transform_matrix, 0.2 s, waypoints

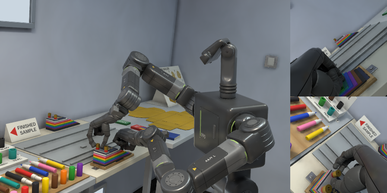R 501 -130 86, 1 0 -100, 83 -55 0, 19, tips 15 30 125, 24 64 125, 7 64 125, -10 40 65, -22 39 59. L 386 -205 43, 24 -49 -84, -38 75 -54, 0, tips 21 -44 80, 18 -42 122, 6 -44 75, -10 -40 66, -22 -39 60. Base. Camera 788 1195 556, -32 -93 -19, -95 31 10
right matrix: 0.554 0.833 0.005 0.501 0.833 -0.554 -0.001 -0.130 0.002 0.005 -1.000 0.086; gripper: 0.019; thumb: 0.015 0.030 0.125; index: 0.024 0.064 0.125; middle: 0.007 0.064 0.125; ring: -0.010 0.040 0.065; little: -0.022 0.039 0.059
left matrix: -0.892 -0.382 0.243 0.386 -0.453 0.748 -0.486 -0.205 0.004 -0.543 -0.840 0.043; gripper: 0.000; thumb: 0.021 -0.044 0.080; index: 0.018 -0.042 0.122; middle: 0.006 -0.044 0.075; ring: -0.010 -0.040 0.066; little: -0.022 -0.039 0.060
base: 0.000 0.000 0.000

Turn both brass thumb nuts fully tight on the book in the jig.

right matrix: 0.554 0.832 0.003 0.501 0.832 -0.554 -0.001 -0.130 0.000 0.003 -1.000 0.086; gripper: 0.013; thumb: 0.015 0.036 0.125; index: 0.024 0.059 0.125; middle: 0.007 0.059 0.125; ring: -0.010 0.040 0.066; little: -0.021 0.039 0.059
left matrix: -0.888 -0.389 0.244 0.390 -0.460 0.752 -0.472 -0.202 0.000 -0.531 -0.847 0.035; thumb: 0.021 -0.044 0.081; index: 0.020 -0.036 0.119; middle: 0.006 -0.044 0.074
